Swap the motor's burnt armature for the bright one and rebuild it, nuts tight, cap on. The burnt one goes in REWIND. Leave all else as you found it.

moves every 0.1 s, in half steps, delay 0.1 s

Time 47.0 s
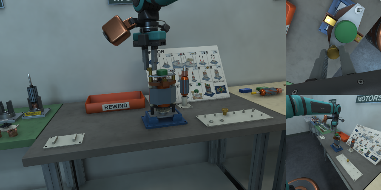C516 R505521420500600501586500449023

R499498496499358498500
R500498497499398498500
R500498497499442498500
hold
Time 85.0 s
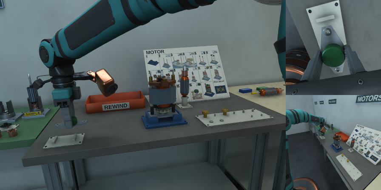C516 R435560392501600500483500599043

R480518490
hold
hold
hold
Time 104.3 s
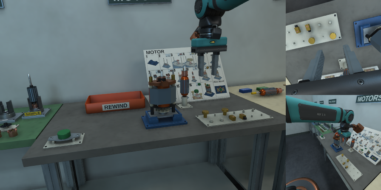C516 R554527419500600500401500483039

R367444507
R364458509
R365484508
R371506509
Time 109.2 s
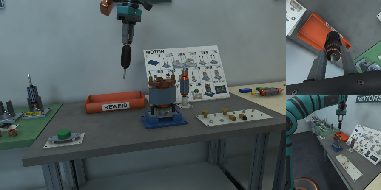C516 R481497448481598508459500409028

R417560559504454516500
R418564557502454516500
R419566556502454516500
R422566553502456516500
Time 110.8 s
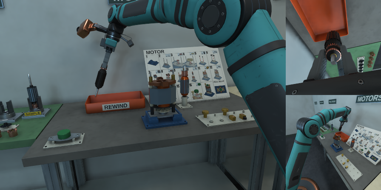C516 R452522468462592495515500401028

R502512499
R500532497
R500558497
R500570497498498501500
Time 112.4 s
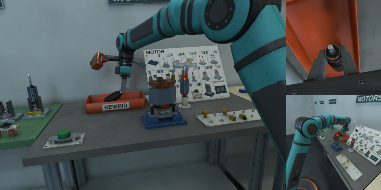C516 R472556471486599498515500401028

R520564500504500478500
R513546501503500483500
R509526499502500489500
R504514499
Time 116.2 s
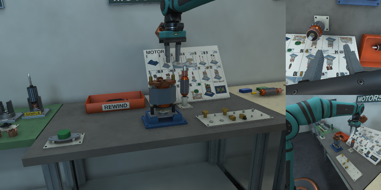C516 R533520462500600500408500460040

R567526487500538500500
R540528491499528498500
R518522494499516498500
hold
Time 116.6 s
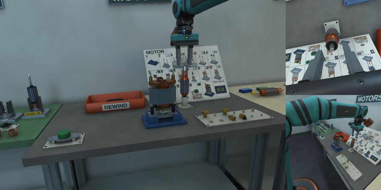C516 R544523460499600500402499479040

hold
hold
hold
R499506498
R499516498
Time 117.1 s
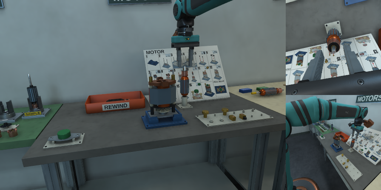C516 R545525460500600500402500483040

R499532498
R500540497
R499538496
R500530497
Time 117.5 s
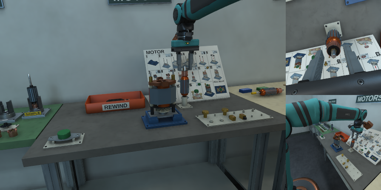C516 R544530460500600500402500482040

R500516497
hold
hold
hold
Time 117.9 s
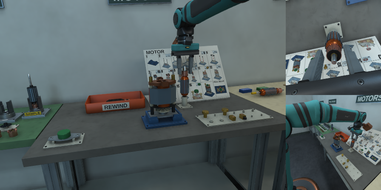C516 R545533460500600500402500482040

R499498498502500499460
hold
hold
hold
hold
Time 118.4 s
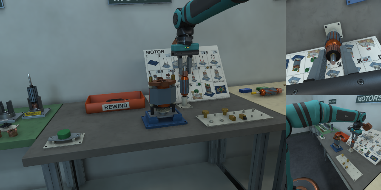C516 R544534460500600500402500482028

hold
R500482497
R500464497
R500442497
R498424494
R493410490
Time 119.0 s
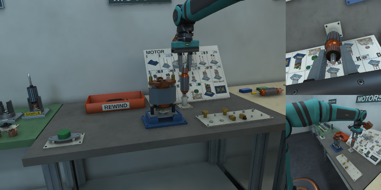C516 R545529460500600500402500482028

R486406481
R470398458
R453396435
R438396417
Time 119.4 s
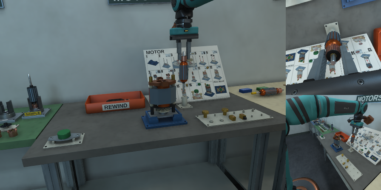C516 R543517458500600500402500482028

R430398405
R426406400
R424412397
R421420394
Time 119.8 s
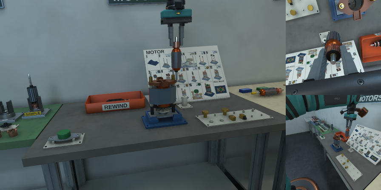C516 R531500442501600500402501482028

R420432395
R431454407
R445482426
R466522453
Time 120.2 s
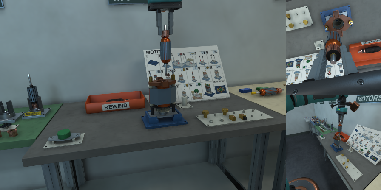C516 R520491428501600500402501482028

R483554476
R495568489
R499560496
R502536496
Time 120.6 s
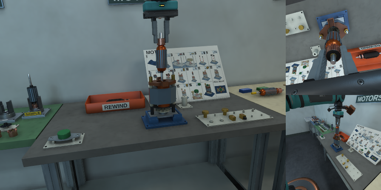C516 R515499422500600500402500483028

hold
R502500499
hold
hold
hold
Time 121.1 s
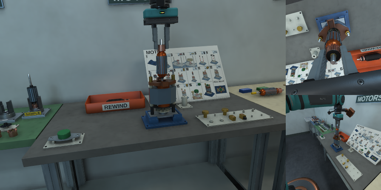C516 R516503422500600500402500482028

R500508497
R500526497
R500548497
R502562496
R500568497
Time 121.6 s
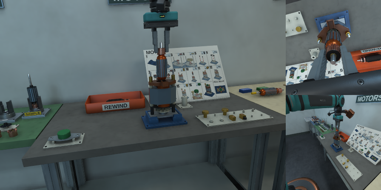C516 R515507422500600500402500482028

R502570496
R500568497
R502566499
R502556499
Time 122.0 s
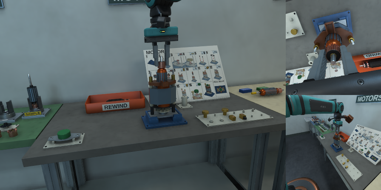C516 R515519422500600500402500482028

R502546499
R500536497
R500528497
R500518497
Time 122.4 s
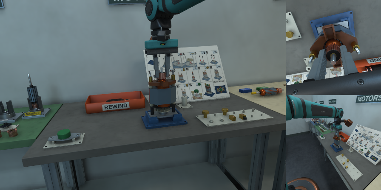C516 R515529422500600500402500482028

hold
hold
hold
R502500499500500500510
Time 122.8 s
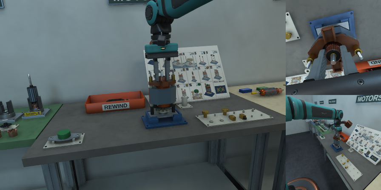C516 R515531422500600500402500482028

hold
hold
hold
hold
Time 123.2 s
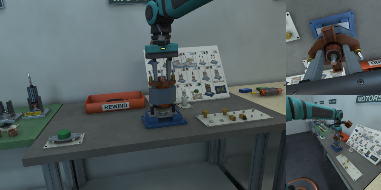C516 R516531422500600500402500482038

hold
R500482497
R502464499
R509434499
R520418498500500500487
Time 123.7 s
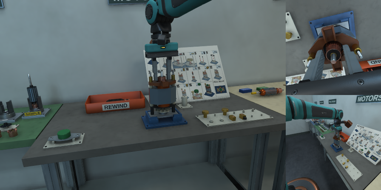C516 R515530422500600500402500482038

R545424495
R572444490
R601478489
R618508489
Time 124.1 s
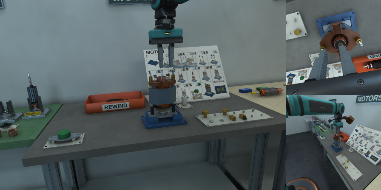C516 R521518422500600500402500482025

R627534488500502500500
R627552488
R624560487
R622568489
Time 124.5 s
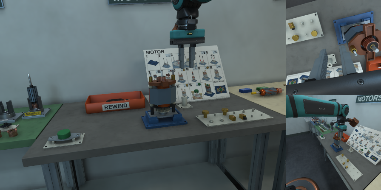C516 R540522420500600500401500483025

R618572489
R615578489
R612580488
R611582487
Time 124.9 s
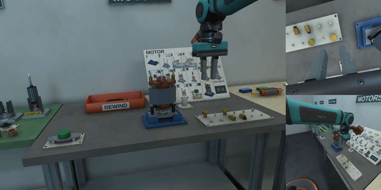C516 R560534419500600500401500483025

R608586489
R603590490
R599594490
R589592490
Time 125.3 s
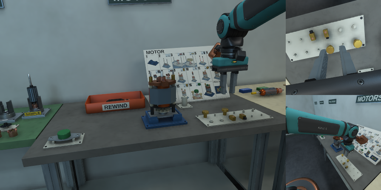C516 R577548417500600500401500483025

R569578493
R545560495
R522534496
hold
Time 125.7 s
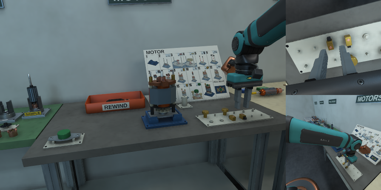C516 R589561416500600500401500483025

hold
hold
hold
R499510498
R499522498
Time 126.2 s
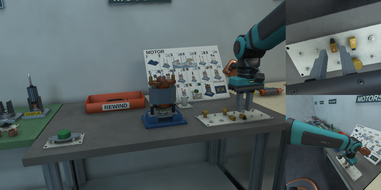C516 R591564416500600500401500483025

R499532498
R500530497
R500520497
R500510497
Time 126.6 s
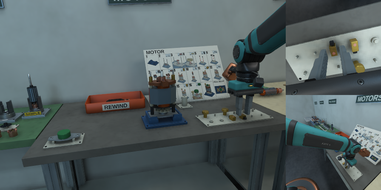C516 R591568416500600500401500483025

hold
hold
R499498498500500500475
hold
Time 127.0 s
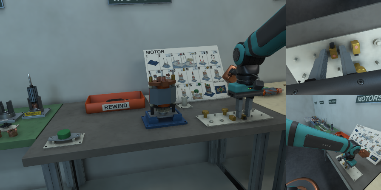C516 R591569416500600500401500483025

hold
hold
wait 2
R499482498
R492462499
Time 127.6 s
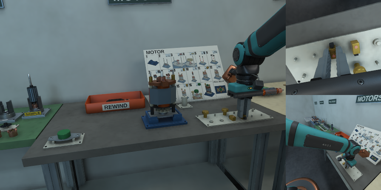C516 R591569416500600500401500483012

R472430503
R450404506
R429388511
R413382513
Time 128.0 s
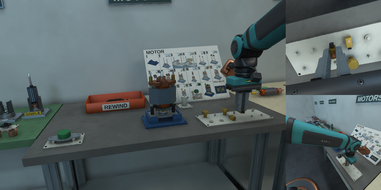C516 R587561417500600500401500483012

R404384514
R398388516
R394394517
R391398519
